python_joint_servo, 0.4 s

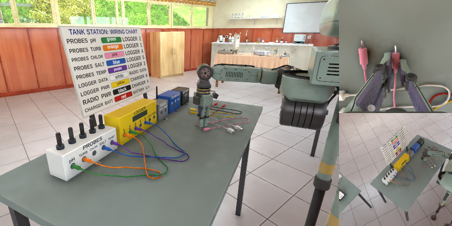R joints 88 93 -85 113 95 -93 -31, 615 -231 18, 0 0 -100, 83 -55 0, 12. Torso joints 618. Base. Camera 275 750 436, 44 -83 -34, -89 -47 0
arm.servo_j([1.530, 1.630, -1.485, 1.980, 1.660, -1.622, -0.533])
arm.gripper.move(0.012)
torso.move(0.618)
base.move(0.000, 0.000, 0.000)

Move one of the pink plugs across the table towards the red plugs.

arm.servo_j([1.529, 1.642, -1.461, 1.976, 1.680, -1.639, -0.533])
arm.gripper.move(0.000)
